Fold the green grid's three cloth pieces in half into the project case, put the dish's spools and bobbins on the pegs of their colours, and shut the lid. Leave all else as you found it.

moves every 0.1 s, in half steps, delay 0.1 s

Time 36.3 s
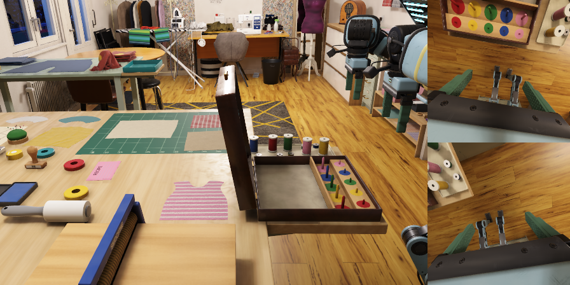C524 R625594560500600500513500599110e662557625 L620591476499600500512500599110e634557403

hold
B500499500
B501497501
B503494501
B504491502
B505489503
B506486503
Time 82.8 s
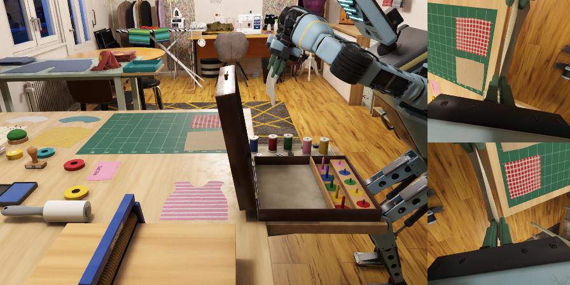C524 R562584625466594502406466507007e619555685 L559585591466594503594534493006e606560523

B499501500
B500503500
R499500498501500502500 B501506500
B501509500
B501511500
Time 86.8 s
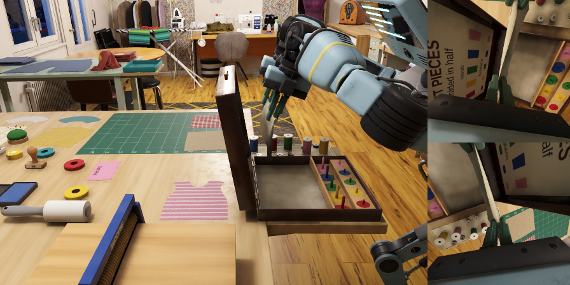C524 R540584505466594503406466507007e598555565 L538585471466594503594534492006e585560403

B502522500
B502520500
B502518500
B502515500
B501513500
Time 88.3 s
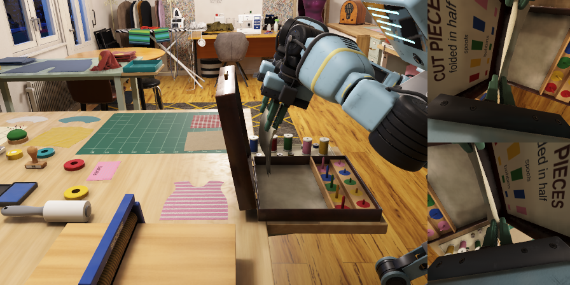C524 R537584488466594503406466507007e595555548 L535585454466594503594534492006e582560386

R500502500 L500502500
R499506498 L499506498
R499512498 L498512497
R498516497 L498516497
R496520498501498502500 L499520498501498502500
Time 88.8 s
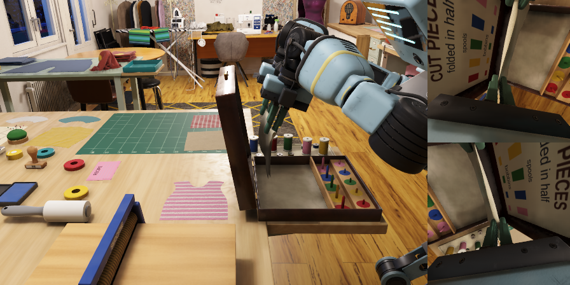C524 R537585487466594503406466507007e595556548 L534587453466594503594534492006e581561385

R498522497 L498522497
R498522497 L498522497
R497524495 L500524496
R495524496498498501500 L499524494498498501500
R497524495 L497524495499498503500
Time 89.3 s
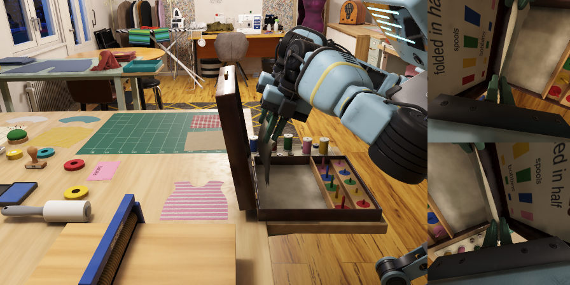C524 R536592486465594502407465506007e593560549 L534594452465594502593535494006e580565382

R498522497501500502500 L498522497
R498522497501500502500 L498522497
R497522495 L497524495500498500500
R496524498498498501500 L498524497501498502500
R498524497499498503500 L501522497
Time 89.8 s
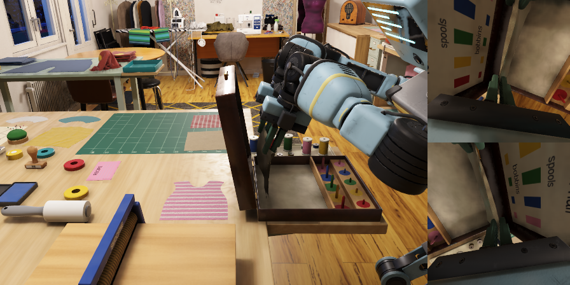C524 R535599485464593502407464506007e592563550 L533600451463593502593537495006e580569380

R501522497e500504504 L501524497499500503500
R503522498501500502500 L503522498e501506493
R508520498500500504500 L508522498499500503500e503502489
R512520500500500504500 L511518499502500503500
R514518501 L515516498502500503500
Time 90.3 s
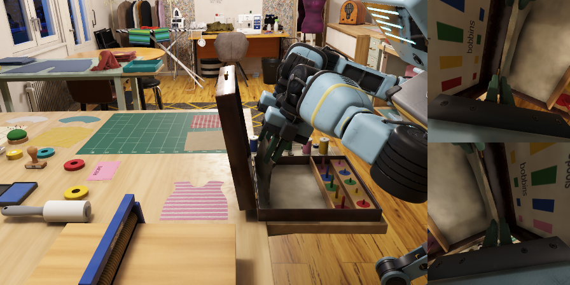C524 R537605484460592502408460505007e592565552 L535606451461592502592539495006e580571377

R518514499499500503500 L518514499499500503500
R518514499500500504500 L518514499499500503500
R518514499 L518514499499500503500
R520512498499500503500 L520514498499500503500
R520512498 L520514498501500502500
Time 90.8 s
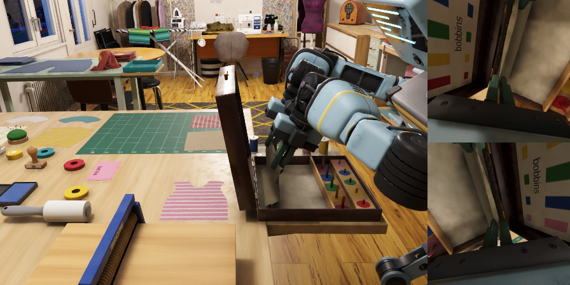C524 R541608484458591502409458505007e592566554 L539610450458591502591542495006e580572375

R519512501501500502500 L521514500501500502500
R518514499502500503500 L518514499499500503500
R518514499 L518514499499500503500
R518514499499500503500 L518514499501500502500
R518514499 L518514499501500502500
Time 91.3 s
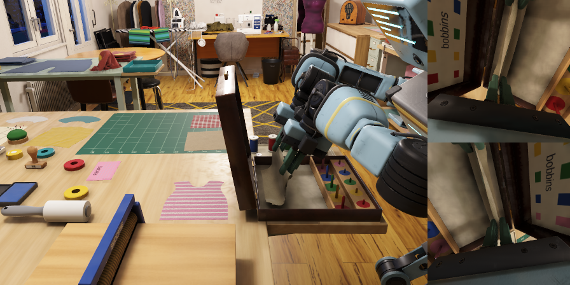C524 R547612484455589503411455505007e593567556 L545614450456590503589544495006e581574373

R516512500501500502500e503496505 L515512498
R513510499501500502500 L513510499499500503500
R509508500 L511508499
R504506500 L506506499500500500490
R503502501
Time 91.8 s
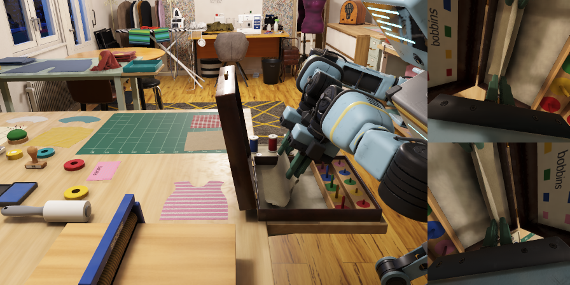C524 R550615484454589503411454505007e593567557 L548616450454589503589546495006e581575372

hold
hold
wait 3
R502502499 L503502501
R504504500499500503500 L504504500
R509508500 L509508500499500503500
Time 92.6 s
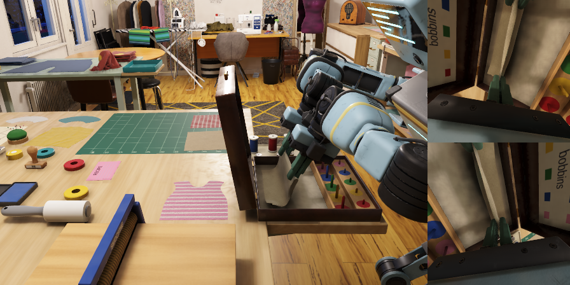C524 R550615484454589503412454505007e593567557 L549617450454589503589546495002e581575372

R511510499 L511510499
R513512499501500502500 L512512498499498503500
R514514501500498504500 L515514498
R516514500 L516514500500500504500
R516514500499500503500 L516514500
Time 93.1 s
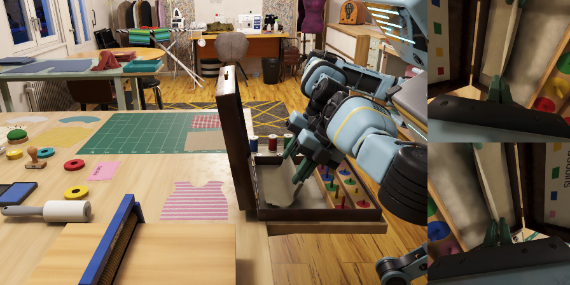C524 R554619484451587502413451504007e593568558 L552620450451587502587549495002e581576371

R515514498 L515514498501500502500
R515514498501500502500 L515514498501500502500
R516514500502500503500 L515514498499500503500e500500500
R516514500 L515516498499500503500e500500500
R516514500499500503500 L516516500e499504498
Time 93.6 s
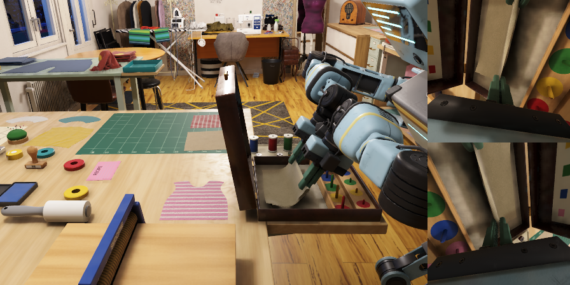C524 R558622483449586503414449504007e593569558 L556624450449586502586551495002e581577371

R515516498 L513514499501500502500
R512512500 L513512499499500503500
R512512500501500502500 L511512499
R507508501 L509508500
R504506500 L506506499
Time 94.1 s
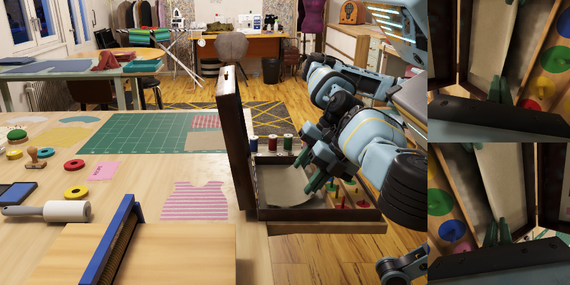C524 R562626483448585503415448504007e592571558 L560627449448585503585552495002e580579371

hold
R502500499
L500500500501500502500
hold
hold
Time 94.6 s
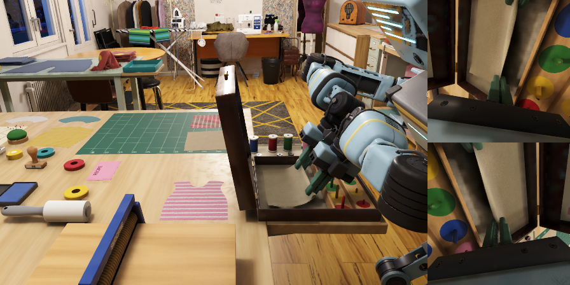C524 R562626483448585503415447504007e592571558 L560628449447585503585553495002e580579371

R500500500500500500513 L500500500500500500518
hold
hold
hold
hold
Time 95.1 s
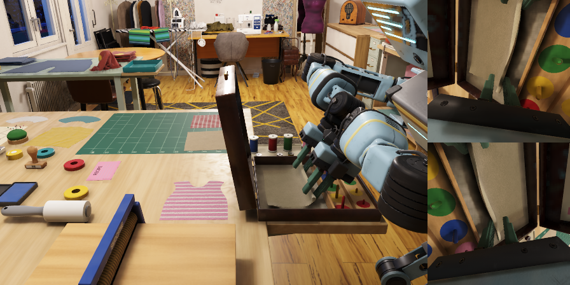C524 R562626483448585503415447504020e592571558 L560628449447585503585553495020e580579371

hold
R503494501 L502494499
R507488501 L506488499
R512482500 L512480500
R514476501500500500530e506482499 L515474498499500498530
R513470499498500497500e509476500 L513468499500500496500
R511464499498500492500 L509464500501500493500
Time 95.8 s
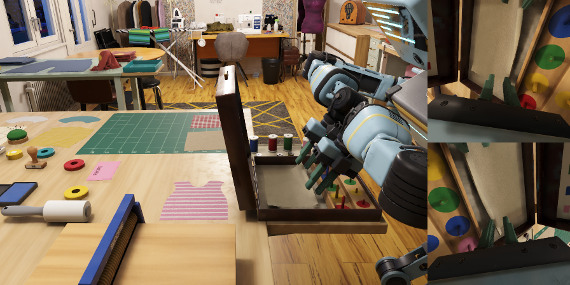C524 R564623483448585503415448504026e593568558 L563624449448585503585552495027e581577371

R503466501499500487500 L502466499498500488500
R494470501500500484500 L496470500497500483500
R489470501501500481500 L492470502499500482500
R489470501500500479500 L489468501500500479500
R491470500498502480500 L489468501500500479500
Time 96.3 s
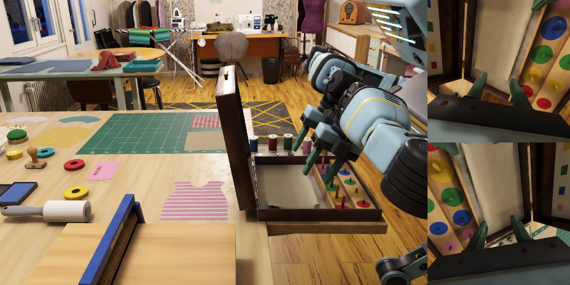C524 R565613483459591502409459505050e595564559 L563615449459591502591541495050e582573371

R491470500498502480500 L491470500499500482500
R491470500501500481500 L491468500499500482500e501482511
R491470500499500482500 L489470501499500482500
R491472500500500484500 L491472500498500485500
R491476500499500487500 L493478499499500487500
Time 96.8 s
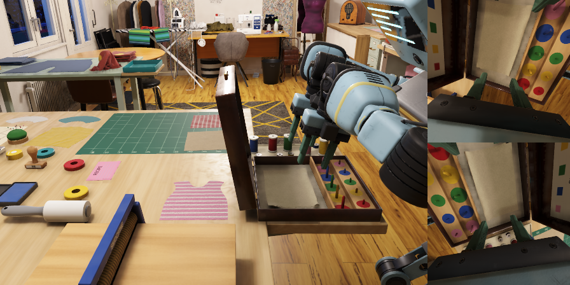C524 R562605483477597501403477505050e594563556 L560606449477597501597523495050e582569374

R496484500500500491500 L496484500499498489500
R498490501501500493500 L497488502499500494500
L498494501501500497500
hold
R500500500
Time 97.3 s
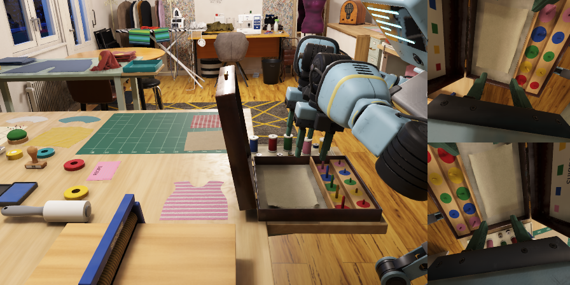C524 R561601484485599501401485505050e594562554 L559602450485599501599515495050e581568376

hold
hold
B500498500
B500495501
B500492501
B501489501
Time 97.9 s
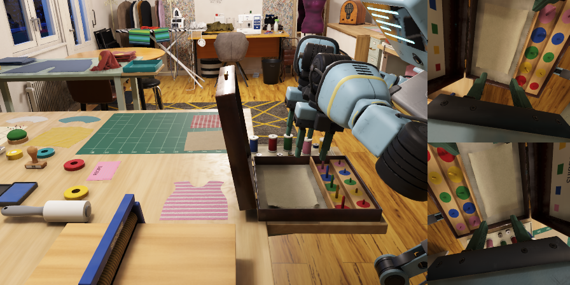C524 R561601485485599501401485505050e594562555 L559602450485599501599515495050e582568377

B501485502
B501482503
B501479503
B501477503
B501474504
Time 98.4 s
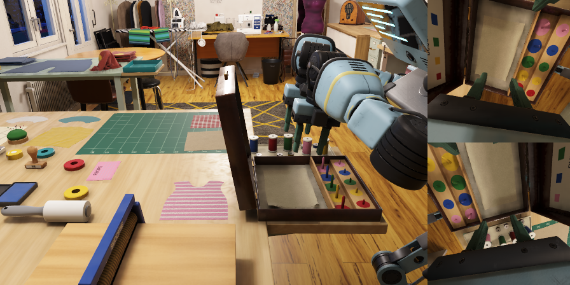C524 R561601493485599501401485504050e593562563 L559602459485599501599515496050e582568385

B501472504
B501470504
B501468504
B502466505
B502464505
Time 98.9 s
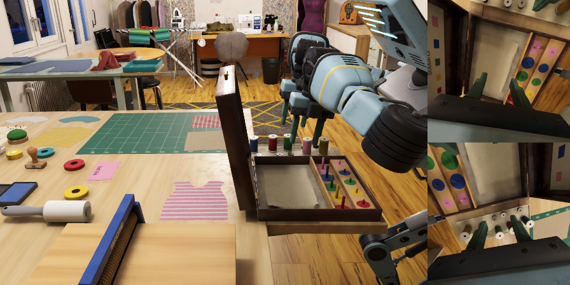C524 R561601508485599500401485503050e592562578 L560602473485599501599515498050e584568399

B502463505
R500500500 B502463505
B502463505
B502462506
B502462506
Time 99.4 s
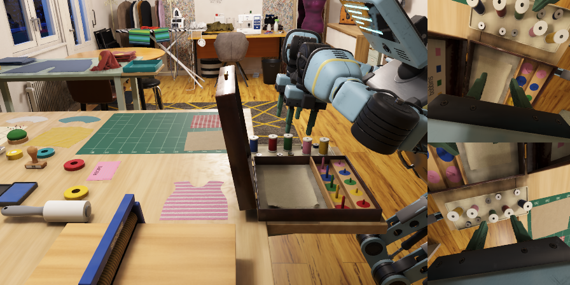C524 R561601526485599500401485501050e590562596 L560602492485599500599515500050e586568417

B501462505
B501462505
B502463505
B502464505
B502465505
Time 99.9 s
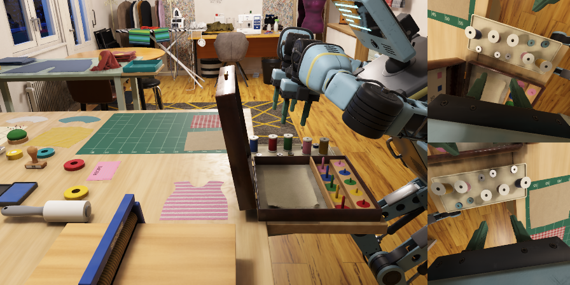C524 R560601544485599500401485499050e588562615 L561602510485599500599515502050e588568436

B501468505
B501470504
B501471504
B502473504
B501477503
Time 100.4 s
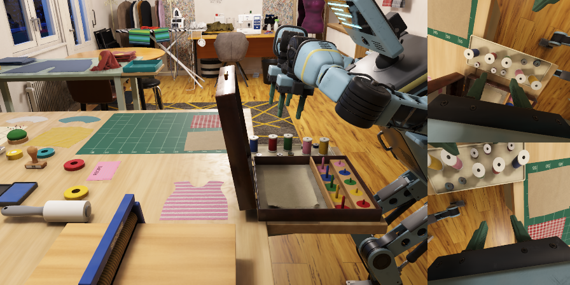C524 R559601561485599499401485497050e586562634 L560602527485599500599515503050e589568455

L499500498 B501479503
B501482502
B501485502
B500488502
B500491501
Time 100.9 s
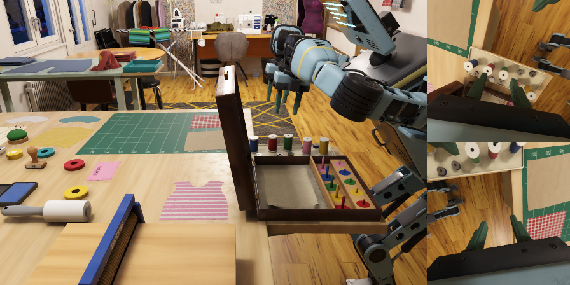C524 R559601569485599499401485496050e585562642 L560602535485599499599515504050e589568464

B500495500
hold
B503497501
B508491503
B513484505
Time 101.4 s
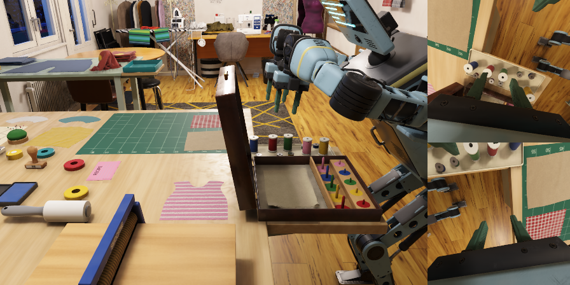C524 R558600570485599499401485496050e584562644 L560602536485599500599515505050e589568465

B518478506
B523473507
B526470508
B527468508
B528466508
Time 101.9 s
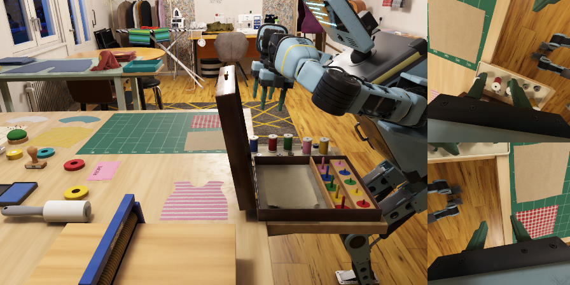C524 R544601582485599499401485493050e568562657 L546602548485599499599515507050e578568478

B528466509
B527468509
B525471508
B522474507
B517479505
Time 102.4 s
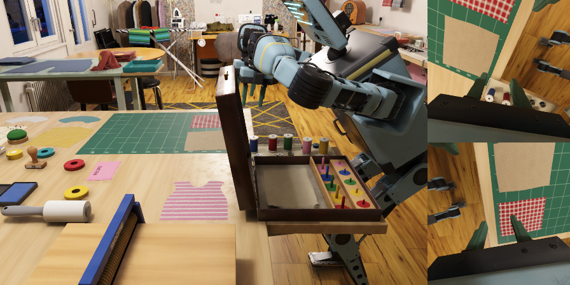C524 R529601595485599498402485490050e550562670 L532602561485599498598515511050e566568492

B512485504
B507491502
hold
hold
R497502495 L495502496
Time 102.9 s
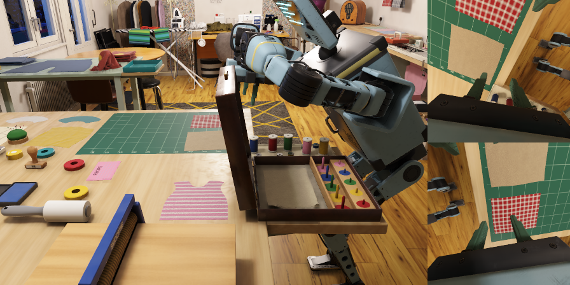C524 R525601598485599498402485489050e546562673 L529602564485599498598515511050e563568496

R490508490501502497500 L486508492501502497500
R479514484 L476514486
R471518477500504496500 L468518479500504496500
R467522470500504496500 L463520475500504496500
R462524466501504495500 L456522472501504495500
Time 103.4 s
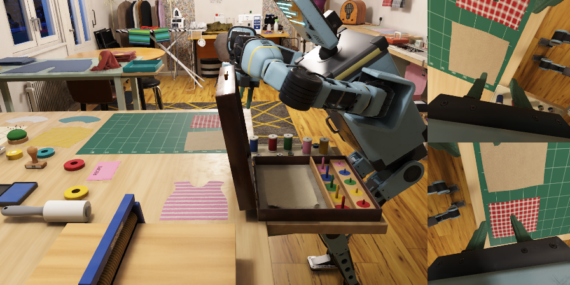C524 R519604593489599499401488492050e544565667 L522606560489599499599512509050e562572494

R459524464501506493500 L453526469501506495500
R459526464499506494500 L453526469500506496500
R460526465500506496500 L452526472499506494500
R460526465501506495500 L452524472501506493500e493510508
R459526464501504495500 L454526471501506495500e493508508
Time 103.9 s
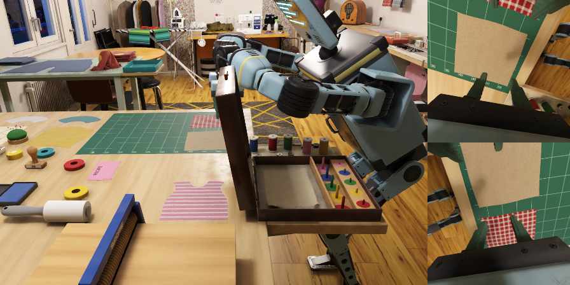C524 R509611584495600500400495496050e542569655 L510612552495600500600505504050e561576495

R461524464500504496500 L455524470500504496500
R466522469500504496500 L460522474500504496500
R470518476500504496500 L465516479501504497500
R478514482 L475514484
R486508487500502500500 L482510489500502500500
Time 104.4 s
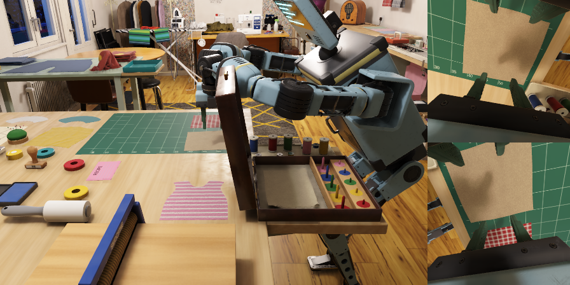C524 R499617576500600500400500500050e544574638 L499618545499600500600501500050e559579498

hold
R499502498
hold
R500500500
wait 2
R499498498 L498500501
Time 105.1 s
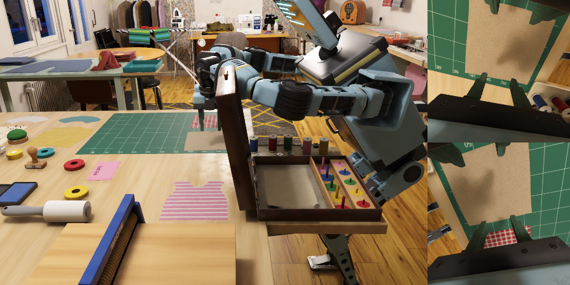C524 R498618575500600500400500501050e544575635 L498619544499600500600501499050e558580499

R497498499
hold
hold
hold
R500506500 L500506500
R502514499 L500512500
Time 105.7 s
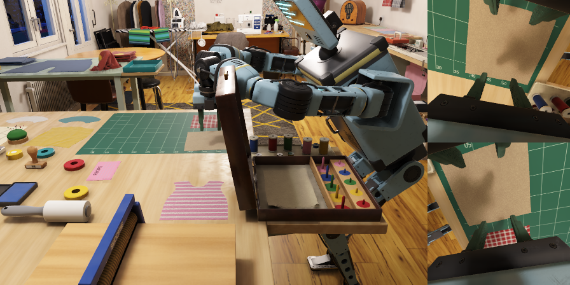C524 R498617575500600500400500501050e545575634 L497619544499600500600501499050e558580499

R502524499e498506508 L502522499499500498500
R503530498e497510511 L502528499
R503532498e495514507 L503534498
R503534498e496512509 L502534496
R503534498e495516507 L501532497e501508495
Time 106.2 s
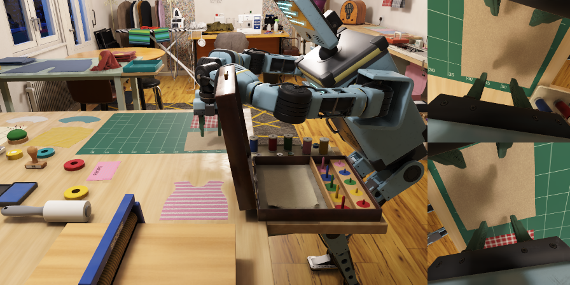C524 R498624574500600500400500501050e544578636 L498625544500600500600500499050e558582498

R504532500e495518507 L502530499e501514495
R503524501 L502524499e501514495
R502516499 L502518499
hold
hold
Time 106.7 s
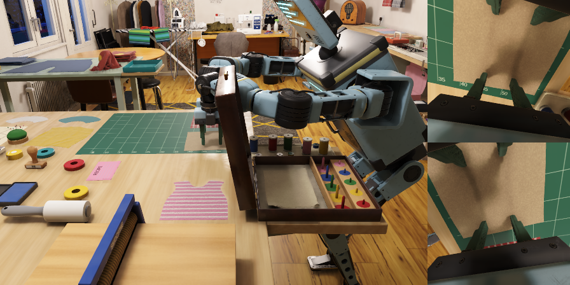C524 R499631574500600500400500501050e543581637 L498632544500600500600500499050e559586496

R500500500 L500500500
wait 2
R500504500 L500504500
R500506500 L500506500
R500508500 L500508500
R500508500 L500508500
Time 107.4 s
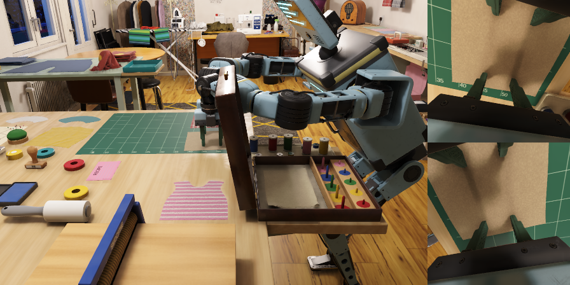C524 R499633574500600500400500501050e543582637 L498634544500600500600500499050e559586496

R500506500 L500508500
R500506500 L500508500
R500508500 L500510500
hold
hold
R500508500500500500500
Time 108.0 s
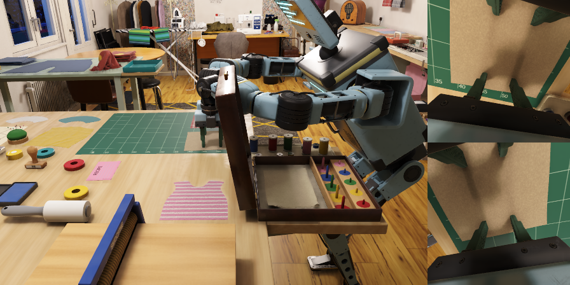C524 R499633574500600500400500501050e542583637 L498635544500600500600500499050e559587496

hold
L500508500
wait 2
R500506500500500500496 L500508500502500499496
hold
R497508499
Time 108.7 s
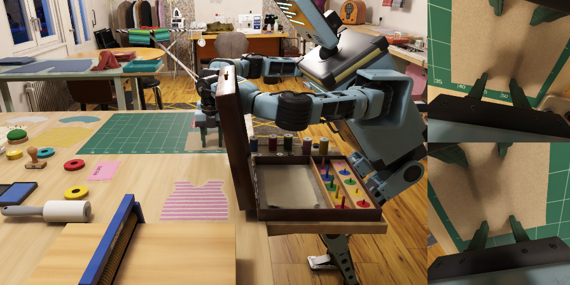C524 R499633574500600499400500501046e542583638 L498635544500600500600500499046e559587496

L500510500499500498500
R498508501502500499496 L500510500499500498496
hold
R498508501501500502500
hold
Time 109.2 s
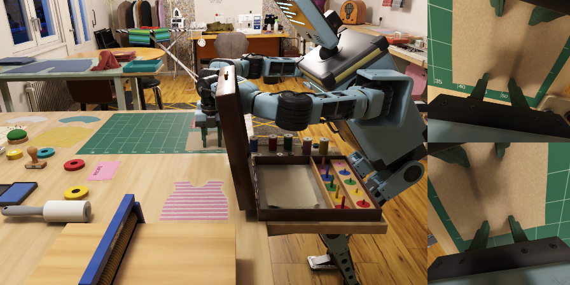C524 R499633574500600500400500501042e542583637 L498635544500600500600500499042e559587496

R497508499500500500496 L500508500500500500496
hold
hold
hold
L500510500
